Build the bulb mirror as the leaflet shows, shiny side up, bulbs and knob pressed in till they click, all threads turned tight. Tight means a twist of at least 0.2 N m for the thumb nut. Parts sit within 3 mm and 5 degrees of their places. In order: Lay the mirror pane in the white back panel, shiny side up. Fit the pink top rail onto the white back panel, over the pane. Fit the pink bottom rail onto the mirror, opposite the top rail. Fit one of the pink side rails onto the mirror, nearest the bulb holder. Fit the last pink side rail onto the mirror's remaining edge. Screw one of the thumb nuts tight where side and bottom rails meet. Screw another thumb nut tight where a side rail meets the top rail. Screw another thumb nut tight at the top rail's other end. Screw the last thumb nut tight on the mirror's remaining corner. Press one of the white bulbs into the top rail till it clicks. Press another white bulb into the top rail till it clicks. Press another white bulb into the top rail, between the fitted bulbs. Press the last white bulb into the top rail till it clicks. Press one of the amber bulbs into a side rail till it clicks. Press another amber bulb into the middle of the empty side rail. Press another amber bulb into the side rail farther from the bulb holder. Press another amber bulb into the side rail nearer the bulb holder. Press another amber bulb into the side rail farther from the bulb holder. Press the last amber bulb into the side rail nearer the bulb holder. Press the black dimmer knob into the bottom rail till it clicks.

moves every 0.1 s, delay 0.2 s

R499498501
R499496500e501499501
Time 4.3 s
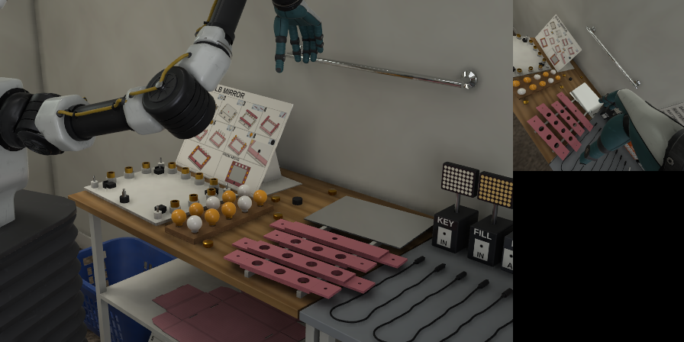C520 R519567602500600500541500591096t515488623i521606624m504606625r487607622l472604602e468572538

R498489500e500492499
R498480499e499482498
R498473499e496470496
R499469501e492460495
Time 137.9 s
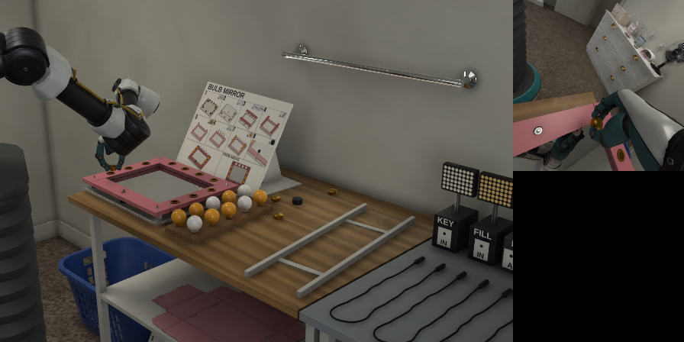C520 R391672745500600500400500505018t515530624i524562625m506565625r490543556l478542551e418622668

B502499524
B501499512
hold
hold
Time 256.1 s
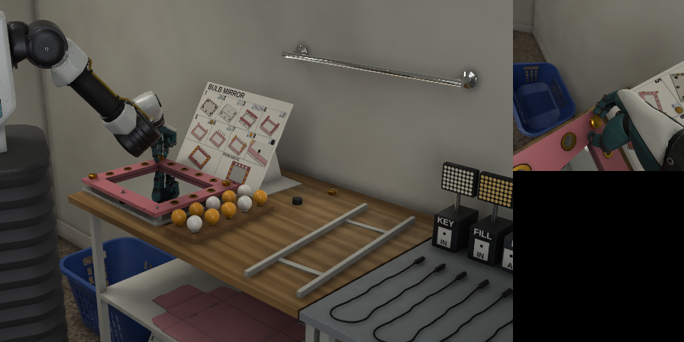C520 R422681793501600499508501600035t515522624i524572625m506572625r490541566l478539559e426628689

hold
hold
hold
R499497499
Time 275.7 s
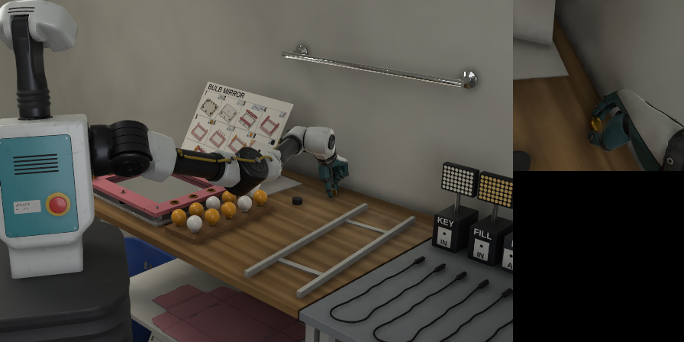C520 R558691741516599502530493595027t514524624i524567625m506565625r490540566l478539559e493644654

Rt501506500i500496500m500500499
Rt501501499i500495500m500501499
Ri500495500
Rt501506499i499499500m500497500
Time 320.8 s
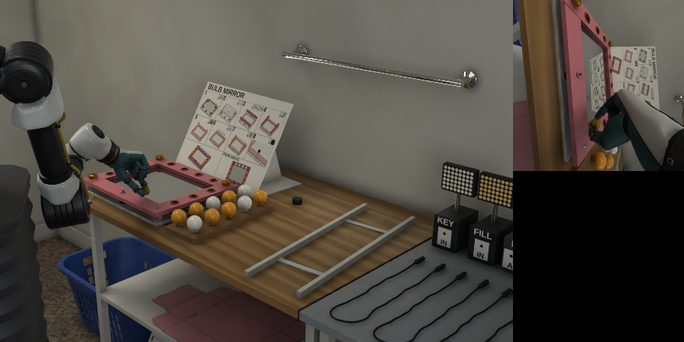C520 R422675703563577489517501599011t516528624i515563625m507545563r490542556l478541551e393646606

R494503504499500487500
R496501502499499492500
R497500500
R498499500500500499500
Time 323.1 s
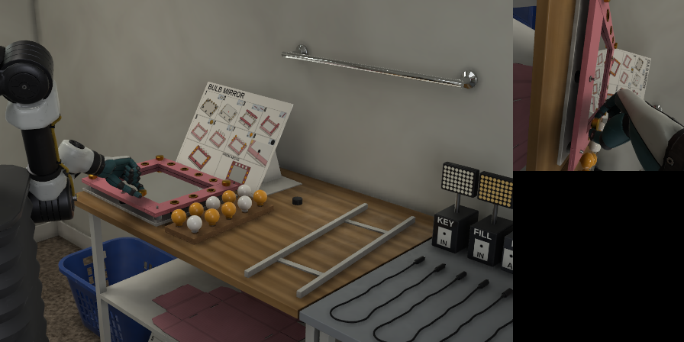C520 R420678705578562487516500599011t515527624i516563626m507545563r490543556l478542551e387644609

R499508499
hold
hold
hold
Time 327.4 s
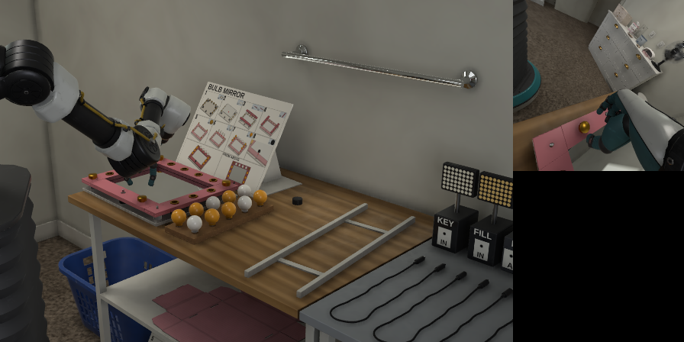C520 R421670705501600500401500514027t515517624i515576625m506543574r490540566l479539559e431622626

hold
Ri500502501m500500501
Rt500493501i501509502m500501512
Rt500483501i504517501m499512533
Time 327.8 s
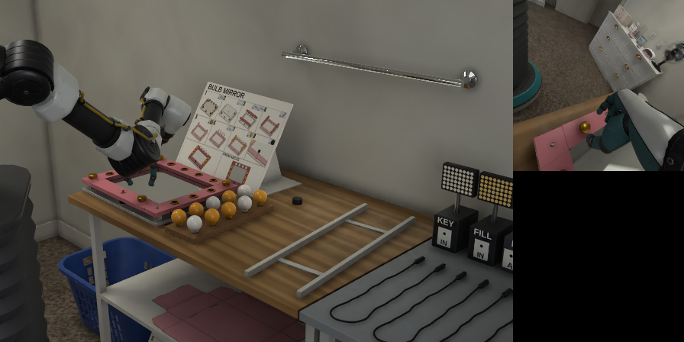C520 R421670704500600500401500514027t515517624i515576625m506543574r490540566l479539559e431622627

Rt500475500i506521500m499542548
Rt500477497i506519498m500555539
Ri505513497m502550518
Rm502528502
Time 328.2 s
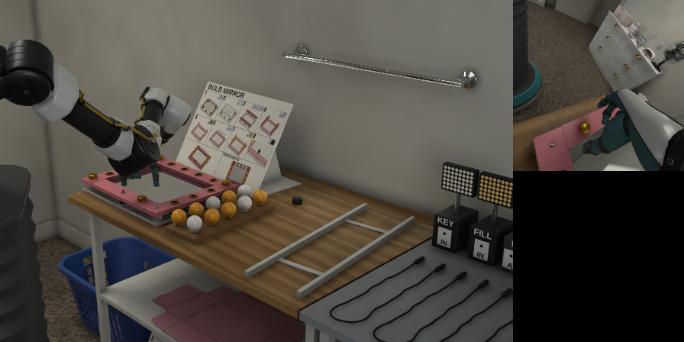C520 R421670705500600500401500514068t515498625i520597627m505565617r490540566l479539559e431622627

Rt500498500m501512500
Rt500499500m500505500
Rt500511502i501497500m500493500
Rt500517502i500491500m500488500
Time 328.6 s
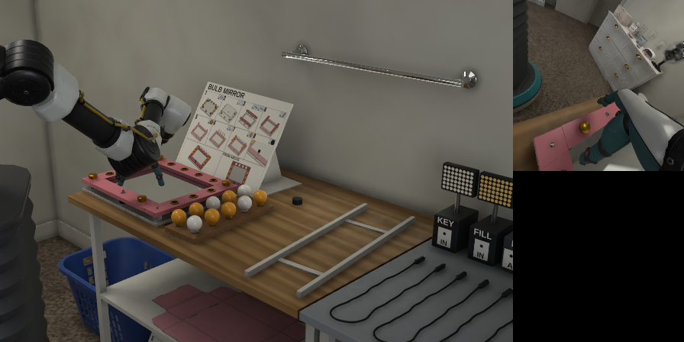C520 R421670705500600500401500514096t515488623i523601626m506606626r490540566l479539559e431622627

Rt500516501m500489500
Rt500511500m500488500
Rt500510500i500494499m500488500
Rt500513500i500491500m500488500
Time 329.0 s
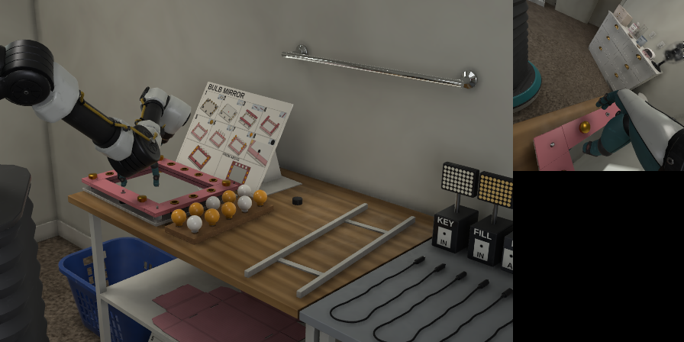C520 R421670705500600500401500514072t515505625i523592626m506593625r490540566l479539559e431622627

Rt500512500i500490500m500488500
Rt500509500i500490500m500489500
Rt500502500i500490500m500495500
Rt500502500i500495500m500495500
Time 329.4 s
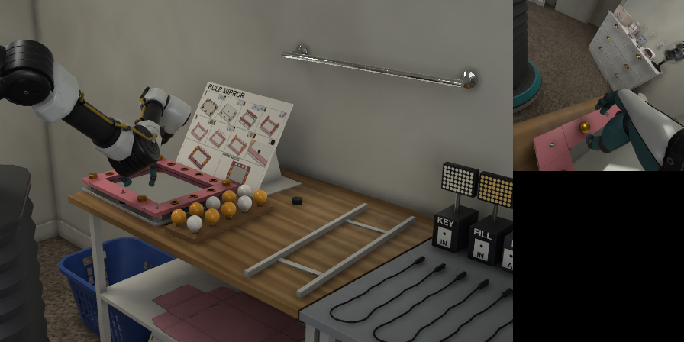C520 R421670705500600500401500514049t515517625i523583626m506579626r490540566l479539559e431622627

Rt500498500m500499500
Rt500504499i500498499m500496499r500500499
Rt500500499i500498500m500499500r500501500
Rt500505499i500497499m500498499
Rt500508499i500495499m500496499r500500497l500500497
Rt500500501i501499500m500501500r500500501l500499500
Rr500500501l500500501
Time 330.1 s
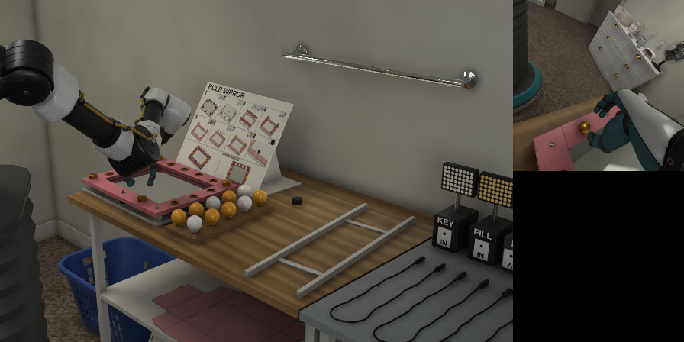C520 R421670705500600500401500514037t515521624i523574625m506572625r490541566l479539559e431622627

Ri500502501m500503501
R499506498t500498500l500500501
R500520496
R501527495
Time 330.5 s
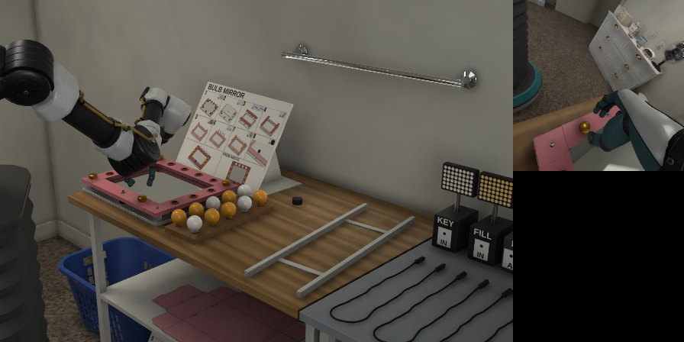C520 R421670705500600500401500514036t515522625i524573625m506573625r490541566l479539560e431622627

R501524496
R500513499
R499505499
hold
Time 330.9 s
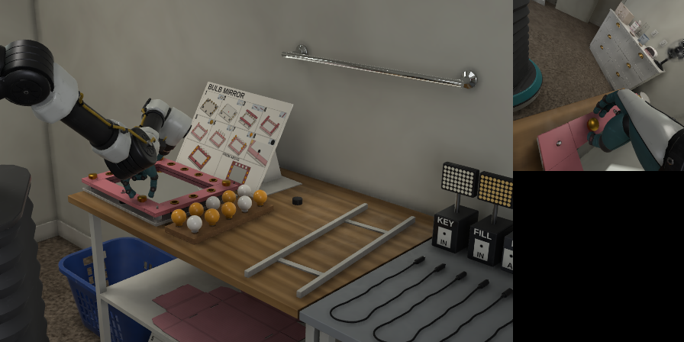C520 R422680703500600500401500514037t515521624i523573626m506573625r490541566l479539560e428624627

hold
hold
Rt500505500i500494500m500495500
hold
Rt500505500i500494500m500495500
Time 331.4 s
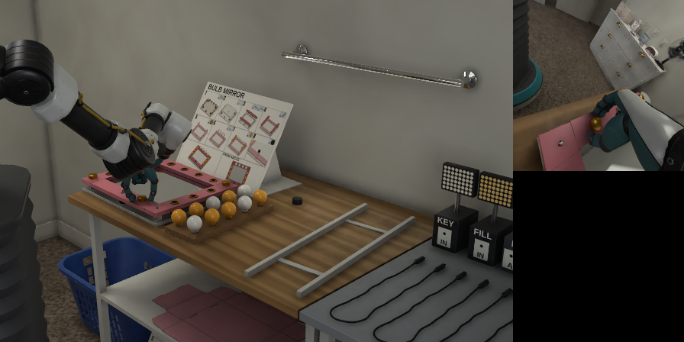C520 R422681704500600500401500514037t515521624i523573626m506573625r490541566l479539560e428624627

Rt500505500i500494500m500495500
Rt500504500i500494500m500495500
Rt500504500i500494500m500495500
Rt500499500i500498500m500497500
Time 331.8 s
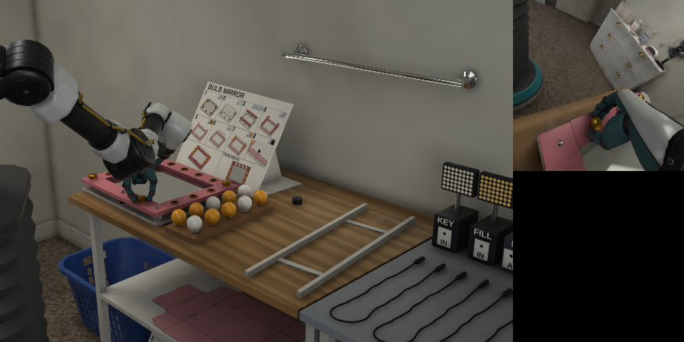C520 R422681704500600500401500514025t515526624i523566626m506568625r490541566l479539560e428624627

Rt500506499i500497499m500498499r500500499l500500499
Rt501511497i499495498m500497498r500500497l501500497
Rt501516496i499494498m500495498
Rt501514496i499494498m500495498r500500497
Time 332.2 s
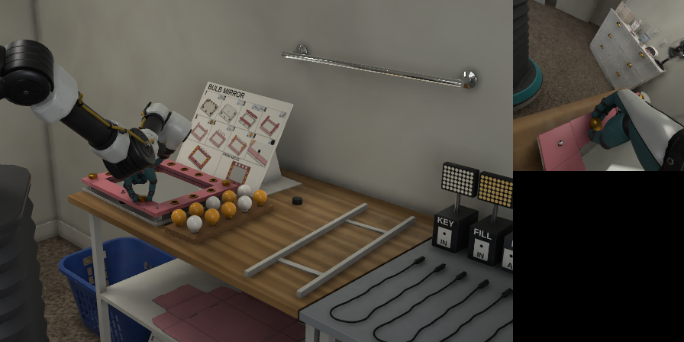C520 R422681704500600500401500514022t515527625i524563626m506564626r490541566l478539559e428624627

Ri499492498m500493498r500500497l501500497
hold
Rr500500497
Rr500500497l500500498
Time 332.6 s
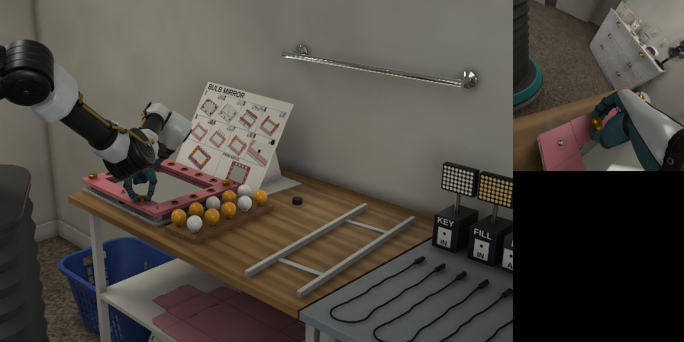C520 R422681704500600500401500514019t515530624i524563626m506565625r490540562l479539557e428624627

R499497499
R499494499r500501497l500501498
R499491498
R501486496
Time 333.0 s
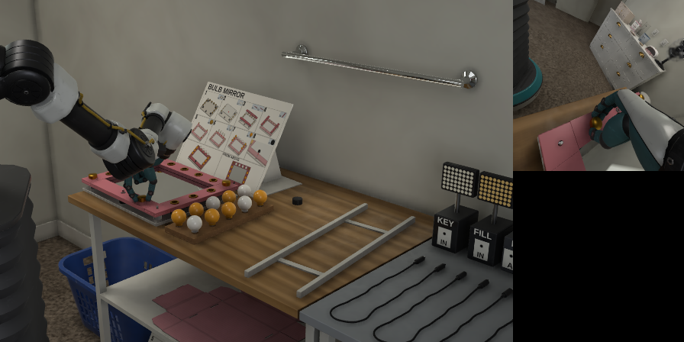C520 R422680704500600500401500514019t515529624i524562626m507564626r491540559l479539553e428624627

R504483493r499501499l500501499
R511487487
R517493481
R519498477t502513497m499493497r500501499l500501499
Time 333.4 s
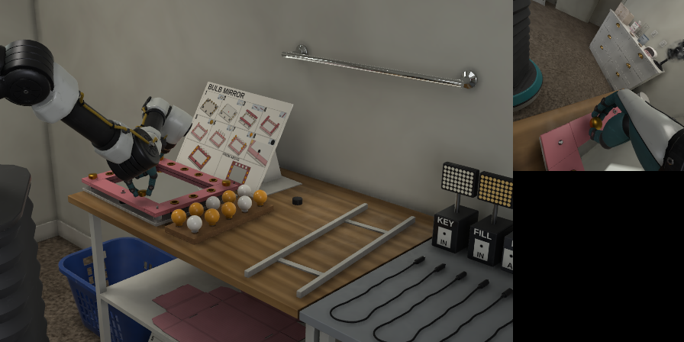C520 R423676702501600500401501514019t515529624i524562626m507564626r490542557l479540552e431624625

R518499477
R516499480
R513499483
R508500489500500501500
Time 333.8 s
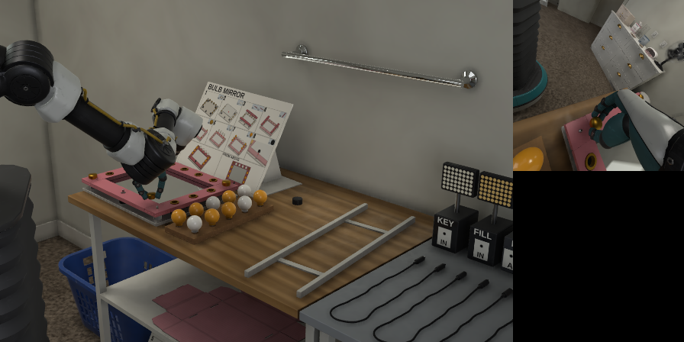C520 R431675693501600500401501514019t516529624i524562626m506564625r490542556l478542551e443622615

R503501494
R501501498
hold
hold
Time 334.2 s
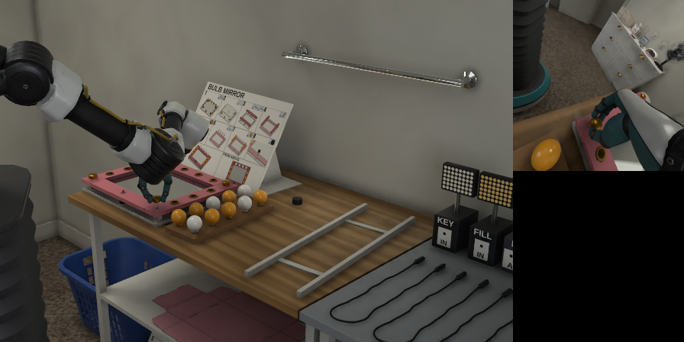C520 R434676690500600500401500514018t516529624i524562626m506564625r490542556l478542551e446620612

hold
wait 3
R499500499500496500500
R500502498500493500500
R500504498500493500500
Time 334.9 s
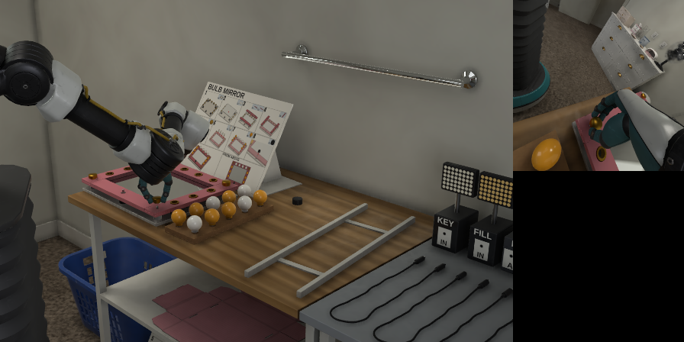C520 R434677690500600500401500512018t516529624i524562626m506564625r490542556l478542551e445621613

R499504499500496499500
R499503499
hold
R500499499
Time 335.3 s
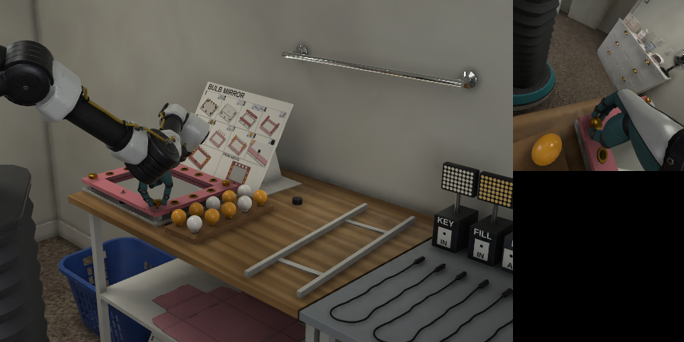C520 R434679690500600500400500505018t516529624i524562626m506564625r490542556l478542551e442622615

R499499500
hold
R498499499
Rt500513496m501495498
R499500498
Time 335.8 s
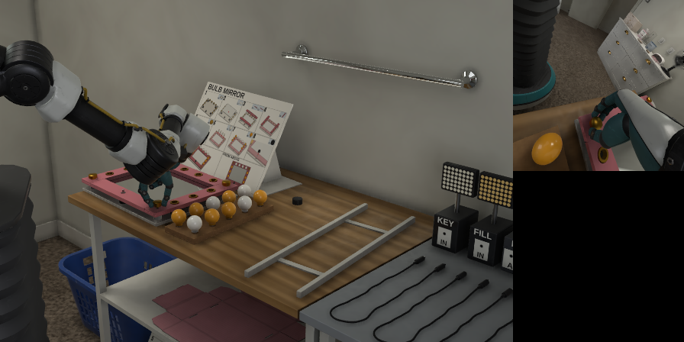C520 R434679690500600500400500506018t516529624i524562626m506564625r490542556l478542551e442622616

hold
R500500499500503500500
R499501499500521500500
R499501499500540500500
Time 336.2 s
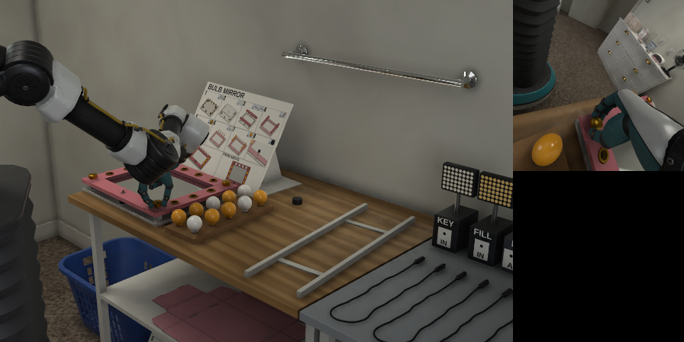C520 R434679690500600500400500506019t515529624i524562626m507564625r490542556l478542551e442622615

R499500497500548500500
R499499497501547500500
R498499498501544500500t504512497m499492497
R498499498500542500500
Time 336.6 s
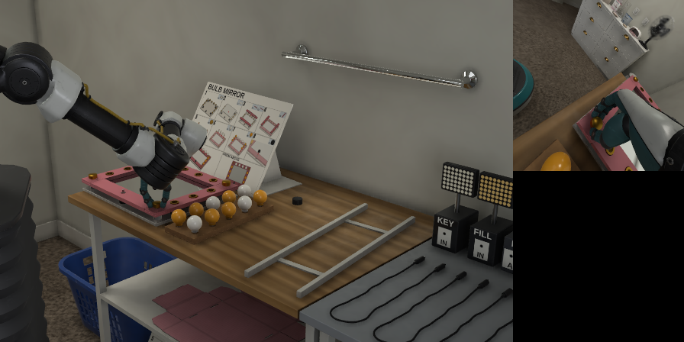C520 R434680690500600500412500547019t513530624i524562626m507565625r490542556l478542551e451620603

R498498499500541500500
R498496498500529500500
R498494498
R498494498500503499500
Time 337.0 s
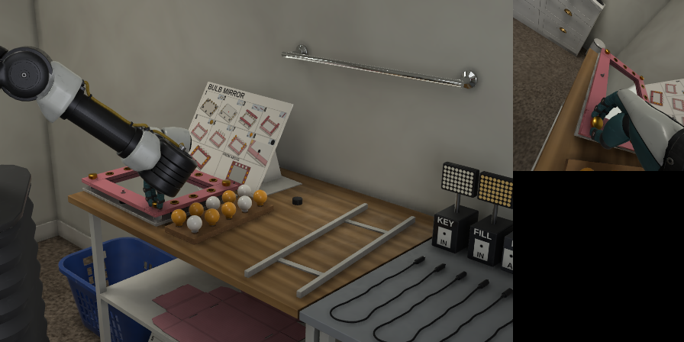C520 R434680690500600500457500590018t514530624i524562626m506565625r490542556l478542551e454622589

Rt504511497i498491497m500491497
hold
hold
hold
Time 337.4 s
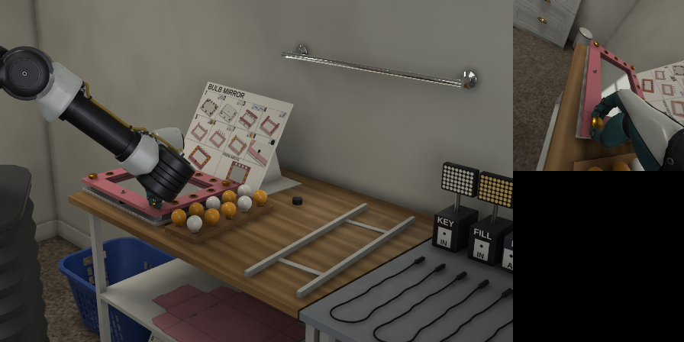C520 R433679690500600500462500593019t515530624i524562626m506566626r490542556l478542551e453622589

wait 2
R499496499t502505499i499496499m500495499
R500497500t499500500i500499500m500499500
R500498500t500498500i500502500m500502500
R502498501t500496500i500504500m500505500
R509499504t500493500i500510499m500508499r500499502l500499501
R516499508t500493500i499510499m500505499r500497503l501497503
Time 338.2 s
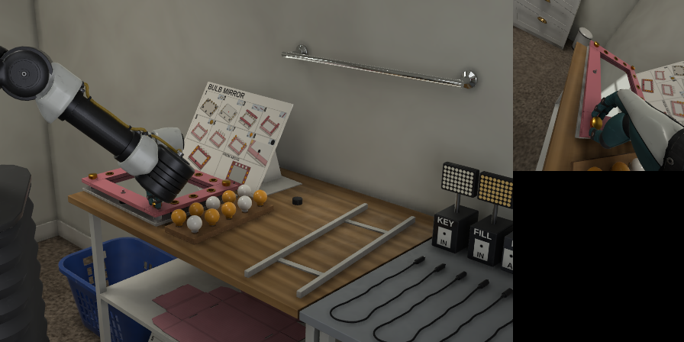C520 R433679690501600500462500593022t515529624i524564626m506567626r490542556l478542551e453622589

R510499514t500496500m500501499r500498506l500498505
R498498517i499501500r500499504
R485499507i500498500r500500503l500500502
R479498495m500499500r500500502l501500502
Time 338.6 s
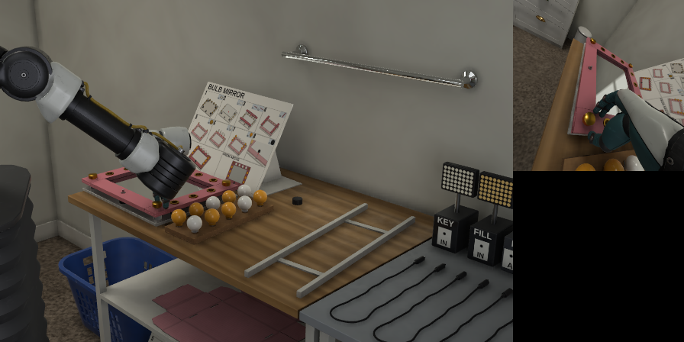C520 R438679693501600500462500593036t515522624i524574625m506573625r490540559l479539554e453622592

R475498490r500500502
R475498489t506503500i500499500r500500502
R483498478t508508500r500500502l500500502
R497499467500501500500t505508499r500500502
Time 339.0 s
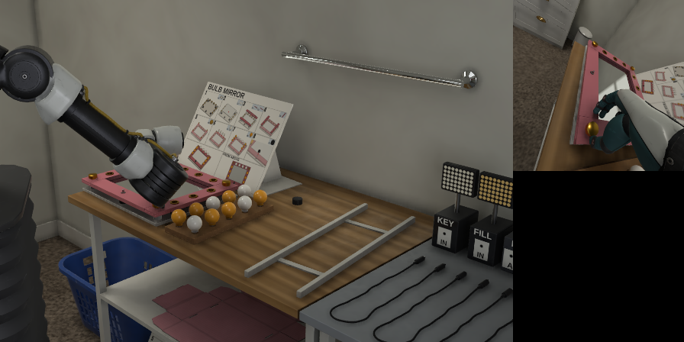C520 R432680694501600500462501593041t509516624i524572625m506572625r490540563l479539557e449626592

R510499476t501502500r500500502l500500502
R517499496
R521499509t498498500
R526500511
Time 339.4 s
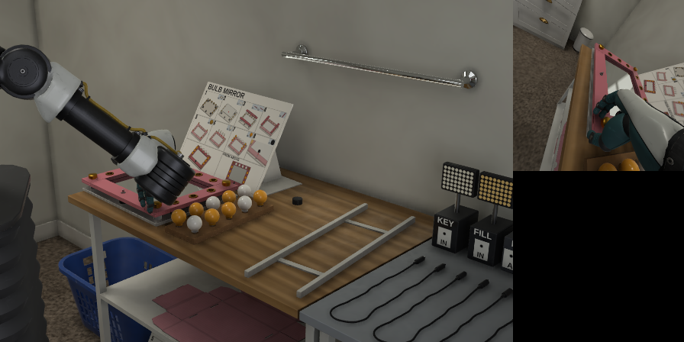C520 R430679684501600500463500593033t517524624i524571625m506572625r490540565l479539559e455621584

R527500508m498490498
R524499507m499489497
R507498517i498490499m500496499
R486498526500500500500i498490498m500501500
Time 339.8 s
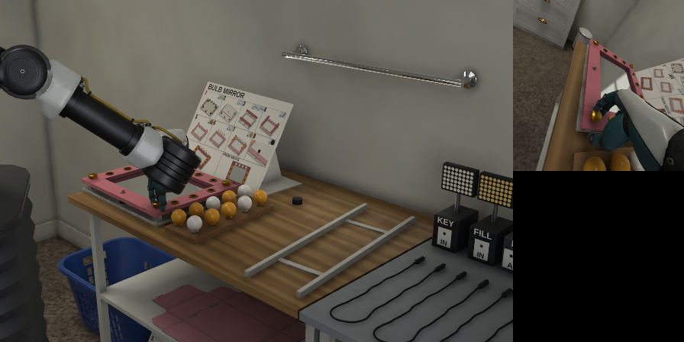C520 R439680689500600500463500593039t515522624i525580626m506572625r490540566l479539559e458616589

R473498518i500497500
R473498502i500501500
R475498492
R475498490t505504500
